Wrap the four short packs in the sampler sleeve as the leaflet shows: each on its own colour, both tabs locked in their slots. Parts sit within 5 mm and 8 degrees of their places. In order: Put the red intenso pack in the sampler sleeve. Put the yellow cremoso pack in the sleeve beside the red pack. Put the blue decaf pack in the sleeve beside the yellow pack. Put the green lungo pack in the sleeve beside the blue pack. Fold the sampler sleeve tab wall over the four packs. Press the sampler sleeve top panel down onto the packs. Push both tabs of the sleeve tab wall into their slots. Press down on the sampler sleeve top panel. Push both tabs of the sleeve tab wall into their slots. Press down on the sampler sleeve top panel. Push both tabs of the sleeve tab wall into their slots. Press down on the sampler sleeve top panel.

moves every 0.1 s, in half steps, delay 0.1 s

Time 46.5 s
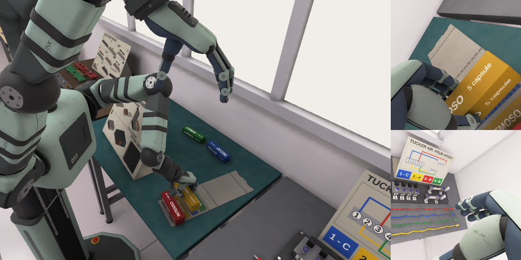C536 R501542334500600500599500486081t513490603i518589604m503590605r489590602e431553348 L503694408500600500412501452030t514485605i517442606m504442605r490442603e475595430

L498512502
hold
hold
L501508504500504500500t499481496i500510497r500503499
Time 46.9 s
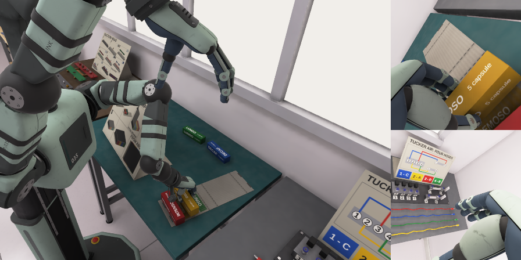C536 R501542335500600500599500486081t513490603i518589604m503590605r489590602e431553348 L503697408500600500412500452030t514485605i517442606m504442605r490442603e475596429

L503518506500508500500
L503520506
L501514504
L498510502
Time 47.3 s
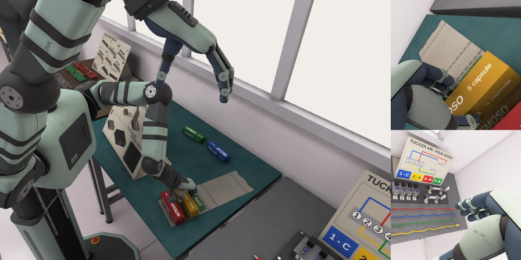C536 R501542335500600500599500486081t513490603i518589604m503590605r489590602e431553348 L504700408500600500411500455030t513485605i518442605m504442605r489442602e476598430

hold
hold
hold
hold
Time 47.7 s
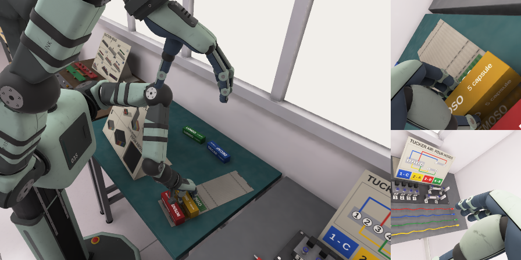C536 R501542335501600500599500486081t513490603i518589604m503590605r489590602e431553348 L504701408500600500411500455030t513485605i518442605m504442605r489442602e476599430

L496500501t499490498i500505499m500503499r500501500
L496498501498500502500t500499500i500500501m500501500r500500501
L498494500492496514500t500501500i500499500m500499500r500499500
L500490502486492525500
L505486503482494532500t500501500i500499499m500499500r500499499
L505486505480498536500m500499500r500498500
